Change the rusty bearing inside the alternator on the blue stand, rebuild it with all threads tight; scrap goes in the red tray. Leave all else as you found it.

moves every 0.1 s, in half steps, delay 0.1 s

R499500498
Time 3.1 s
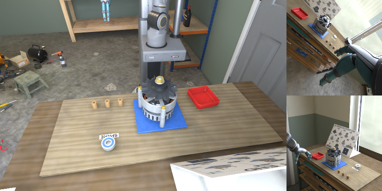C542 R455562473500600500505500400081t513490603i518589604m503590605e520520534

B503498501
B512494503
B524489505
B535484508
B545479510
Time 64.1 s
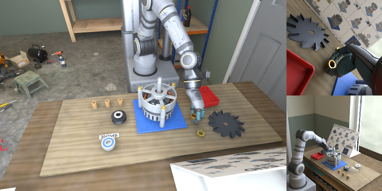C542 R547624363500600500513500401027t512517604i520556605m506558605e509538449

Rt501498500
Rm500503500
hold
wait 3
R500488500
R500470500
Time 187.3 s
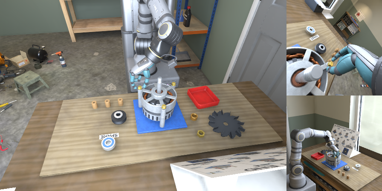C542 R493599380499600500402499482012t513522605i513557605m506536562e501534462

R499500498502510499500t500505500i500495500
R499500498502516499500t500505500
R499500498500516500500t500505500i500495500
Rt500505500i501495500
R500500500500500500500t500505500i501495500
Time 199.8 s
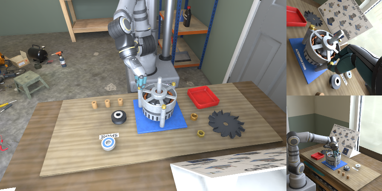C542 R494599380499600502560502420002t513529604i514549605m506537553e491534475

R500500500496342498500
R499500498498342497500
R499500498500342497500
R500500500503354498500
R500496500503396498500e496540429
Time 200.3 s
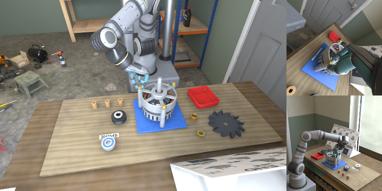C542 R494598379499600498599501517003t514528604i514549605m506538553e504540444

R498494501
R497494500503478500500
R497498500503494500500
R497500500
hold
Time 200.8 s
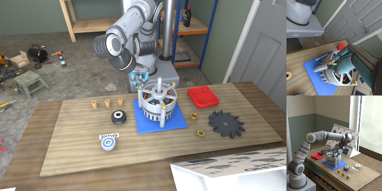C542 R494598379500600500587500550003t513528604i514548605m506538553e504545435

hold
Rt501508498i501492497
Rt500502499i500498499
Rt500499500i500501500
Rt500499500i500501500
Rt500498500i500502500
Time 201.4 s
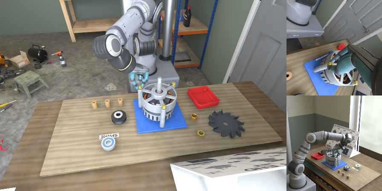C542 R494598379500600500587500550005t513526604i514550605m506538553e504545435

Rt500498500i500502500
Rt500495500i500506500m500500502
Rt500497500i499505500m500499504
Rm500500505
Rm500500505
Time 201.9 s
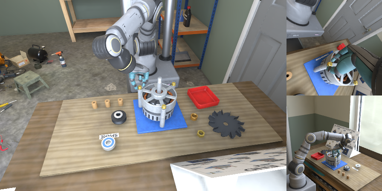C542 R494598379500600500587500550011t513522604i513556605m506537555e504545435

Rm500500502
Rm499500502
Rm499500502
R500498500
R500492500m500500502
R500472500500502500500m500500502
R502448499500514500500
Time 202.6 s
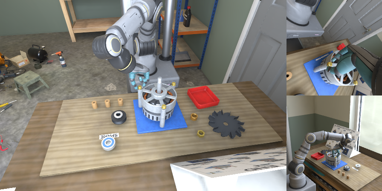C542 R494597379500600500587500550012t513522604i513557605m505537560e504545435

R509428496500546500500
R519422492500582500500m500500501
R526426488500610500500
R529436489500624500500
R531448488499630498500
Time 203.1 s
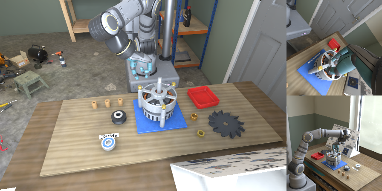C542 R496585378499600500599501516012t513522604i513557605m505537562e503541442

R532460487499628498500
R543474481499620498500
R554486476499604498500
R562492473497576500500
R558494475497550500500
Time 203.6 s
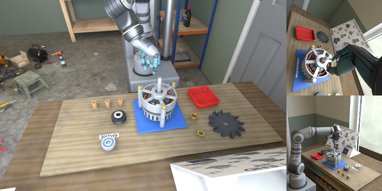C542 R504578376499600501577501436012t513522604i513557605m505537562e495534466

R542496482497526500500
hold
hold
hold
hold
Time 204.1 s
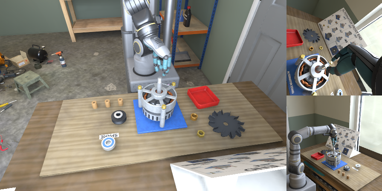C542 R512577372500600500561500421012t513522604i513557605m505537562e494534469

Ri500501500
Rt500496501i500506501m500500505
Rt500485502i501516502m499503520
Rt500475501i504525501m499522537
Rt500472498i507525498m499543537
Rt500480497i506517497m501549523
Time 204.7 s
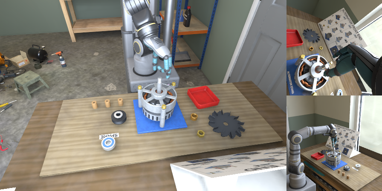C542 R512577372500600500561500421044t513504606i515577607m504546591e494534469

Rm501532506
Rm501517500
hold
R500506500t500503501i500497501m500496500
R499526498t500504501i500495501m500496500
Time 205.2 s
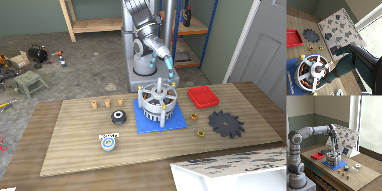C542 R512577372500600500561500421081t513490603i520589604m505589606e494534469

R497550500m500496500
R497574500t500506501i500496500m500496500
R497586500t500503501i500501500m500499500
R499588498t500507501i500498501m500497500
R499580498t500500499i501500500m501500500
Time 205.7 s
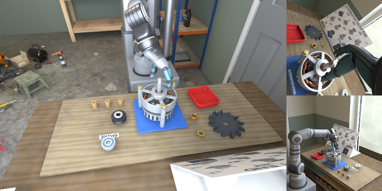C542 R511589372500600500561500421075t513496605i520584606m505583606e494534469

R500566500t500503500i500497500m500498500
R498548501t500506501i500496500m500496500
R500528500t500499500i500500499m500501500
Rt500503500i500501500m500499500
Rt500496499i500501500m500501500
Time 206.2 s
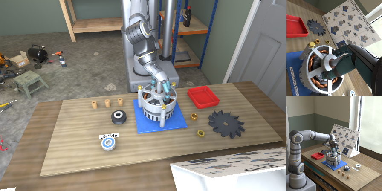C542 R511600372500600500561500421067t513501606i520580606m505581606e495534467

Rt500501500i500498500m500497500
Rt500505501i500495501m500495500
Rt500498500i500501500m500500499
Rt500500499i500497500m500496500
Ri500499499m500495500
Rm500495500
